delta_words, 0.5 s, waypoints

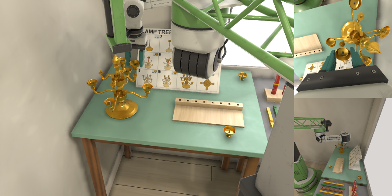R -70 520 966, -4 100 1, -98 -5 21, 46. Base. Camera 765, -2 59 81, 100 4 0

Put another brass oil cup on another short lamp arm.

R left 2 down 10 near 11 tipaway 0 close 10 B500500500
